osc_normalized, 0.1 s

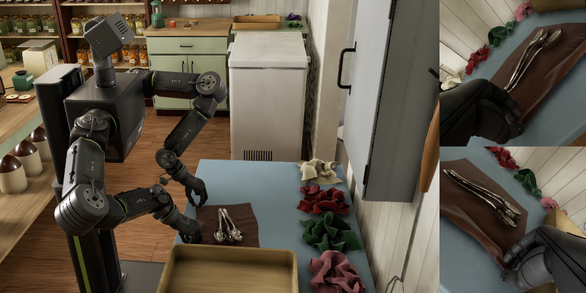R 347 -238 782, 0 0 -100, 100 8 0, 9, tips 13 28 104, 20 50 105, 5 50 106, -8 34 55, -18 33 50. L 331 -35 783, 2 -1 -100, -100 2 -2, 8, tips 12 -29 104, 19 -50 106, 5 -50 105, -8 -34 56, -18 -33 50. Base. Camera 596 -1253 1675, -13 87 -47, 99 13 -3

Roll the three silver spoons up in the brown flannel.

[0.005, -0.001, 0.018, 0.000, 0.000, 0.000, 0.67, 0.000, 0.000, 0.000, 0.000, 0.000, 0.000, 0.000, -0.006, 0.000, 0.000, 0.000, 0.000, 0.000, 0.000, 0.000, 0.003, -0.003, 0.009, -0.005, -0.015, -0.001, 0.68, 0.000, -0.008, 0.000, 0.000, 0.000, 0.000, 0.000, 0.006, 0.000, 0.000, 0.000, 0.000, 0.000, 0.000, 0.000, 0.000, 0.000, 0.000]
